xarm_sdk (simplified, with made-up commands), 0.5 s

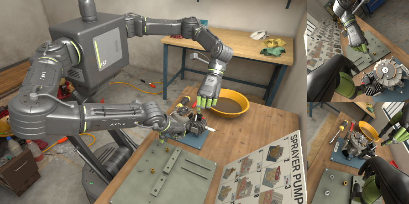R 459 -130 907, -1 -1 -100, 32 95 -1, 12, tips 17 28 106, 17 66 108, 6 43 74, -10 40 66, -21 39 59. L 524 24 982, -2 -2 -100, -1 100 -2, 19, tips 15 -23 124, 15 -71 126, 6 -43 74, -10 -40 66, -21 -39 60. Base. Camera 671 -605 1476, -41 69 -60, 87 49 -2
right.set_servo_cartesian([459.3, -130.2, 906.6, -179.3, -0.4, 161.5])
right.set_gripper_position(109)
right.move_thumb(16.8, 27.5, 106.3)
right.move_index(17.3, 66.4, 107.6)
right.move_middle(5.8, 43.4, 74.2)
right.move_ring(-9.6, 40.2, 65.8)
right.move_little(-21.0, 39.3, 59.5)
left.set_servo_cartesian([524.4, 23.6, 982.4, -178.8, -1.2, -179.2])
left.set_gripper_position(170)
left.move_thumb(15.3, -22.9, 124.4)
left.move_index(15.2, -71.1, 125.8)
left.move_middle(6.3, -43.2, 73.7)
left.move_ring(-9.7, -40.1, 66.1)
left.move_little(-21.4, -39.3, 59.7)
base.move(0.0, 0.0, 0.0)

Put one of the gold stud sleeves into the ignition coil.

right.set_servo_cartesian([457.3, -128.4, 857.3, -179.2, 0.3, 164.8])
right.set_gripper_position(114)
right.move_thumb(17.3, 27.0, 106.8)
right.move_index(17.2, 66.1, 107.6)
right.move_middle(5.7, 43.5, 74.4)
right.move_ring(-9.7, 40.7, 65.0)
right.move_little(-20.8, 39.3, 59.5)
left.set_servo_cartesian([524.8, 23.5, 982.1, -178.8, -1.2, -179.2])
left.set_gripper_position(172)
left.move_thumb(14.6, -22.5, 124.4)
left.move_index(15.1, -71.2, 125.9)
left.move_middle(6.3, -43.3, 73.9)
left.move_little(-20.8, -39.3, 59.1)
base.move(-0.1, 0.0, 0.0)
